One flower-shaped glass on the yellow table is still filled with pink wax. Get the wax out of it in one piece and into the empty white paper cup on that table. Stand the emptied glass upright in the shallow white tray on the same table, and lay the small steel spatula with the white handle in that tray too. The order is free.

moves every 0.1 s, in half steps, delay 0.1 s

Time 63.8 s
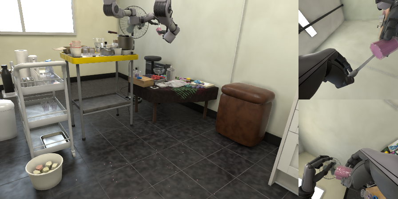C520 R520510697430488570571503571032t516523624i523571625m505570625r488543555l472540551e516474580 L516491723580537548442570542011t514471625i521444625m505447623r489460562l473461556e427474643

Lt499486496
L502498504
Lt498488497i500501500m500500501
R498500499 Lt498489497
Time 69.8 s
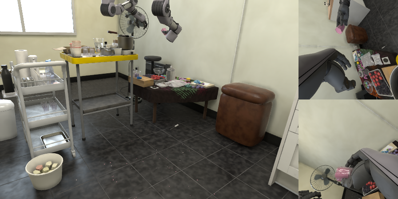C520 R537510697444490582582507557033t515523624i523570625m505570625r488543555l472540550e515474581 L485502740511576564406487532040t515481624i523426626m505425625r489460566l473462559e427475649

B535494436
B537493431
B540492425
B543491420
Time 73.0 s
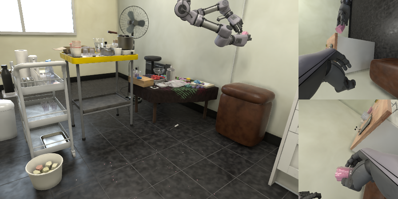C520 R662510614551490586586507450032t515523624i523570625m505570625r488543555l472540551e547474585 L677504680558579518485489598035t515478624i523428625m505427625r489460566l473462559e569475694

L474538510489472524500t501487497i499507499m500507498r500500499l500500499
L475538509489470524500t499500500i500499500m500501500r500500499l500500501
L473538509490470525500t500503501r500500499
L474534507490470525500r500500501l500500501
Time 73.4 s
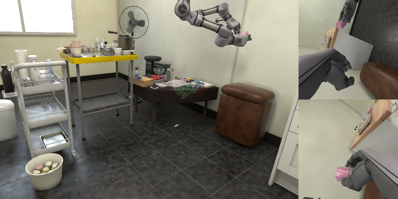C520 R662510614551490586586507450032t515523624i523570625m505570625r488543555l472540551e547474585 L671513682538590521465492594025t515472623i522432625m505431624r489460565l473462559e567475694

L474534507489470524500
L471534508492468524500t500501500
L471534508493468522500
L472534506493468522500
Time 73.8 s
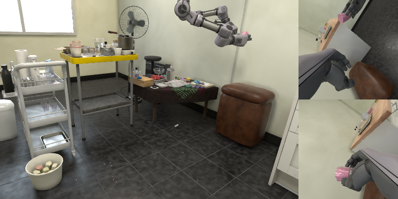C520 R662510614551490586586507450032t515523624i523570625m505570625r488543555l472540551e547474585 L665520684519596521449491586034t515478625i523428625m505429625r489460566l473462560e566475694

L472532506493468522500
L472530506493468522500
L471530505493466522500
L471530508494466521500
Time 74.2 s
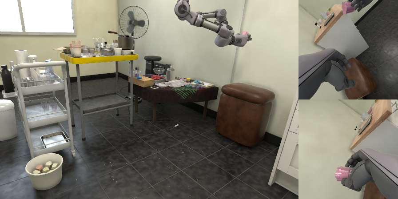C520 R662510614551490586586507450032t515523624i523570625m505570625r488543555l472540551e547474585 L658527685499598517432486572034t515478625i523428625m505429625r489460566l473462560e565474693

L471530508495466519500
L471530508497466520500
L471528505497466520500
L471526505497466520500
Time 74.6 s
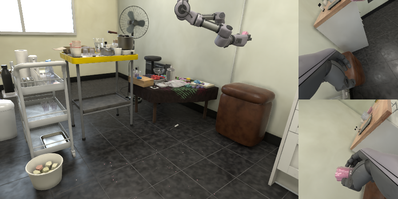C520 R662510614551490586586507450032t515523624i523570625m505570625r488543555l472540551e547474585 L652533686480597511419478554034t515478625i523428625m505429625r489460566l473462560e563474693

L471526505498466519500
L472526506499464517500
L472528506499464517500
L471526508499464517500
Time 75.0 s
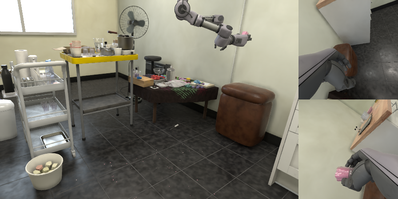C520 R662510614551490586586507450032t515523624i523570625m505570625r488543555l472540551e547474585 L645538687466594502412467533034t515478625i523428625m505429625r489460566l473462560e561474693

L471526508499464517500
L472524506500464516500
L472524506503464515500
L471524505503464515500
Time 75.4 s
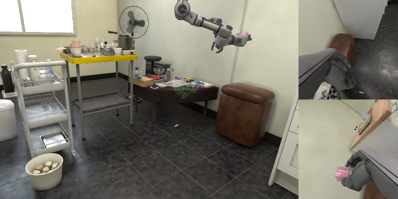C520 R662510614551490586586507450032t515523624i523570625m505570625r488543555l472540551e547474585 L639544688455589491411456510034t515478625i523428625m505429625r489460566l473462560e560474693

L471524508503464515500
L471524508503462515500
L473524509505464514500
L471524508506464512500
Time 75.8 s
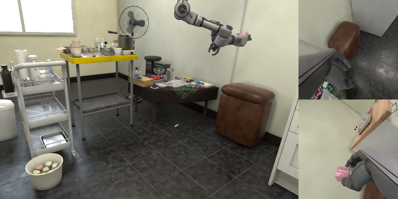C520 R662510614551490586586507450032t515523624i523570625m505570625r488543555l472540551e547474585 L632549689449583479418445482034t515478625i523428625m505429625r489460566l473462560e558474692

L470522509507462513500
L470522509507462513500
L471522511509462512500
L473522509510464510500
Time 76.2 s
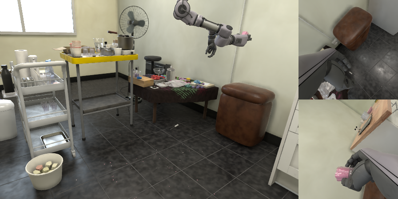C520 R662510614551490586586507450032t515523624i523570625m505570625r488543555l472540551e547474585 L625554691449580469432440459034t515478625i523428625m505429625r489460566l473462560e556473692

L471522511510464510500
L470522512510464510500
L469522514513464510500
L469520514513464510500
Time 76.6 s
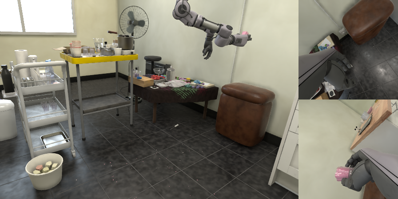C520 R662510614551490586586507450032t515523624i523570625m505570625r488543555l472540551e547474585 L620558693452579462448439441034t515478625i523428625m505429625r489460566l473462560e554473692

L470520512514464508500
L470520515514464508500
L469520514515464507500
L468518515515464507500
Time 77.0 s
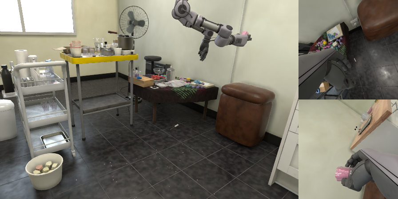C520 R662510614551490586586507450032t515523624i523570625m505570625r488543555l472540551e547474585 L614562695458580457470443424034t515478625i523428625m505429625r489460566l473462560e553473691

L465518516516464505500
L466518517516464505500
L466516517518464506500
L468516518519466505500
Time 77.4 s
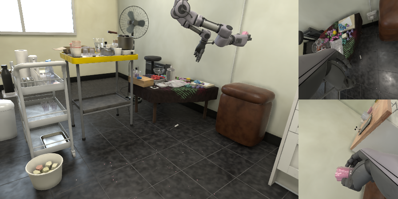C520 R662510614551490586586507450032t515523624i523570625m505570625r488543555l472540551e547474585 L607566699466583456493451413034t515478625i523428625m505429625r489460566l473462560e551472691

L466514517520466503500
L464514517520466503500
L462514519520466503500
L463514522522466502500
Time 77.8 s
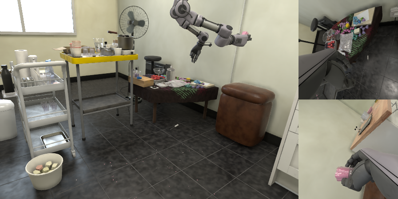C520 R662510614551490586586507450032t515523624i523570625m505570625r488543555l472540551e547474585 L601569703474588461517464408034t515478625i523428625m505429625r489460566l473462560e549472690

L464510520523466500500
L464508520524468501500
L464508520524468501500
L460508522526468500500
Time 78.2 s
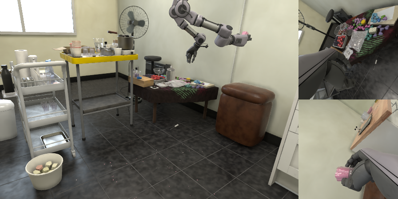C520 R662510614551490586586507450032t515523624i523570625m505570625r488543555l472540551e547474585 L593572707482594470540479411034t515478625i523428625m505429625r489460566l473462560e547472690

L460506522526470500500
L461506520526472500500
L469504517521476499500
L477502513515482497500
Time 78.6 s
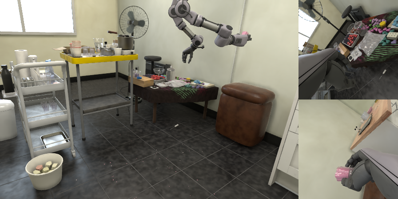C520 R662510614551490586586507450032t515523624i523570625m505570625r488543555l472540551e547474585 L585574712487598484559494419034t515478625i523428625m505429625r489460566l473462560e546471689

L488502509508490499500
L495502503
hold
hold
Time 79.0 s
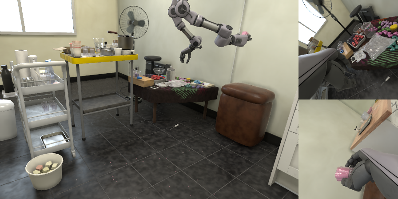C520 R662510614551490586586507450032t515523624i523570625m505570625r488543555l472540551e547474585 L582574714489599490565500424034t515478625i523428625m505429625r489460566l473462560e545471689

hold
R500502500
R500506500 L501506498
R500512500e500514500 L501512498e498514499
